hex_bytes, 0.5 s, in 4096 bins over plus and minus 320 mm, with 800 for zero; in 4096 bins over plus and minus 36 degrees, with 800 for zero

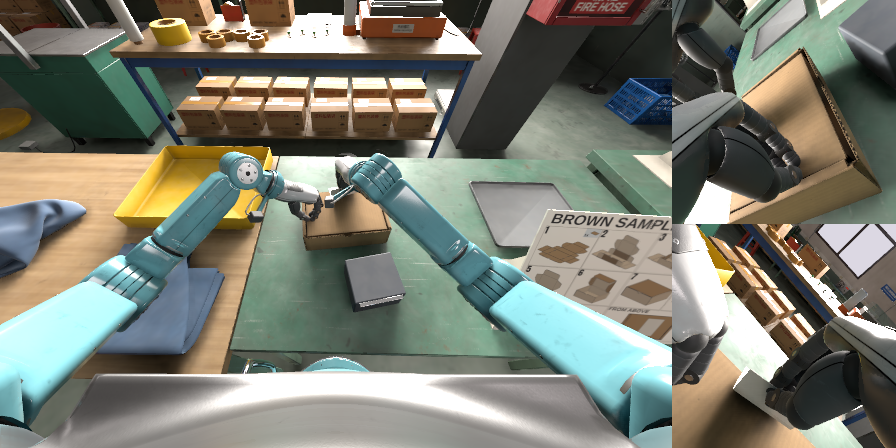R 19 441 437, -6 97 24, -25 -24 94, 0, tips 16 41 122, 20 49 124, 5 50 123. L -74 488 372, 6 100 2, -94 7 -33, 0, tips 15 -41 123, 21 -54 124, 4 -55 124. Base. Head 0 54. Camera 1377, 0 81 58, 100 0 0

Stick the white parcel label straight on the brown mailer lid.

8147DD7303C47928DFFFF8008008008008008008008008007FE801800800800800F568008068038008008008007F8803800800800800800
